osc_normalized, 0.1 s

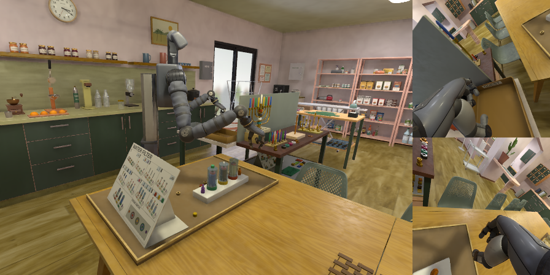R 508 -433 993, 1 0 -100, 99 -13 0, 16, tips 15 25 124, 16 68 125, 6 43 74, -10 40 66, -21 39 60. L 460 321 1017, 0 0 -100, -86 51 0, 28, tips 16 -17 107, 16 -77 108, 6 -44 74, -10 -40 66, -21 -39 59. Base. Camera 55 -1550 1361, 14 95 -27, 99 -14 3

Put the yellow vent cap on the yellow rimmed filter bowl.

[-0.014, -0.012, -0.004, 0.001, 0.000, -0.014, 0.67, 0.000, 0.000, 0.000, 0.000, 0.000, 0.000, 0.000, 0.000, 0.000, 0.000, 0.000, 0.000, 0.000, 0.000, 0.000, 0.000, 0.000, 0.000, 0.000, 0.000, 0.000, 0.41, 0.000, 0.000, 0.000, 0.000, 0.000, 0.000, 0.000, 0.000, 0.000, 0.000, 0.000, 0.000, 0.000, 0.000, 0.000, 0.000, 0.000, 0.000]
